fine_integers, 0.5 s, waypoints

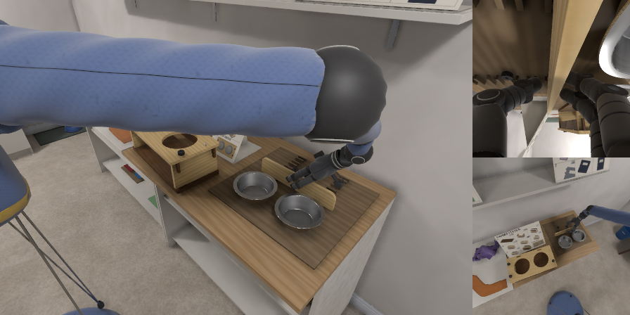R 821 -529 71, 8 67 -74, -98 17 4, 28, tips 0 -26 177, 15 24 178, -15 25 178. Base. Camera 55 -794 685, 68 48 -56, 57 -82 0
82113,-52916,7052,-16077,19439,6680,2763,0,-2572,17657,1517,2420,17836,-1517,2463,17808,0,0,0

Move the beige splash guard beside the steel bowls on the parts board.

81775,-54374,11454,-16052,19355,6632,2810,0,-2609,17650,1517,2509,17832,-1517,2470,17806,3,-1,5
